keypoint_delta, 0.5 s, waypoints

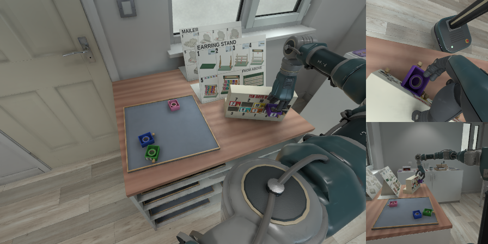R 395 450 535, 5 88 47, -9 48 -87, 65, tips 14 7 124, 23 87 125, 7 87 125, -10 41 66, -21 39 59. Base. Head -50 48. Camera 1422, 0 74 67, 100 0 0

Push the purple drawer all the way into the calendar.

R497521473501486510503493525t501502501i500500500m500500500r500500499l500500499 B500500500
